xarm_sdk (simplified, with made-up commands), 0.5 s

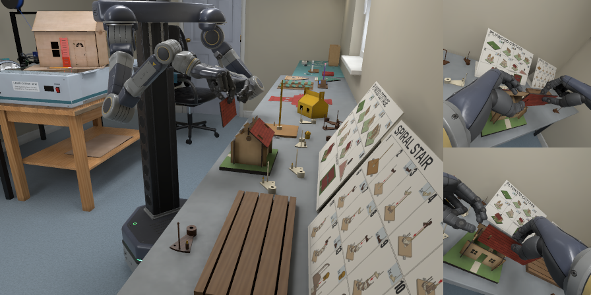R 574 -60 211, 31 25 -92, 71 58 40, 0, tips 15 40 124, 24 52 125, 7 52 125, -10 41 58, -20 38 54. L 508 24 203, 63 -71 -31, -77 -63 -14, 22, tips 15 -29 124, 24 -65 125, 7 -66 125, -10 -40 66, -21 -39 59. Base. Camera 1427 -674 438, -77 54 -35, 57 82 0
right.set_servo_cartesian([574.5, -60.4, 210.9, 156.3, 0.2, 129.2])
right.set_gripper_position(0)
right.move_thumb(15.0, 40.1, 123.5)
right.move_index(24.1, 52.1, 125.5)
right.move_middle(6.6, 52.2, 125.1)
right.move_ring(-9.6, 40.6, 58.4)
right.move_little(-20.0, 37.7, 54.0)
left.set_servo_cartesian([507.8, 24.3, 202.5, -156.3, -70.1, -73.2])
left.set_gripper_position(191)
left.move_thumb(14.6, -28.6, 124.0)
left.move_index(24.1, -64.8, 125.1)
left.move_middle(6.7, -65.6, 125.4)
left.move_ring(-9.7, -40.2, 65.7)
left.move_little(-21.3, -38.8, 59.1)
base.move(0.0, 0.0, 0.0)

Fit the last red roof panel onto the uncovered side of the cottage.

right.set_servo_cartesian([574.5, -60.3, 210.9, 156.3, 0.3, 129.2])
right.move_thumb(19.9, 72.0, 106.5)
right.move_index(18.8, 35.1, 117.4)
right.move_middle(4.6, 36.2, 115.2)
right.move_ring(-10.0, 40.3, 58.6)
right.move_little(-19.2, 37.6, 54.3)
left.set_servo_cartesian([519.0, 14.6, 198.3, -154.7, -70.5, -74.6])
left.move_thumb(14.7, -28.5, 124.0)
left.move_index(24.0, -64.8, 125.1)
left.move_middle(6.6, -65.6, 125.3)
left.move_ring(-9.8, -40.2, 65.0)
left.move_little(-21.0, -38.9, 59.0)
base.move(0.0, -0.1, 0.0)
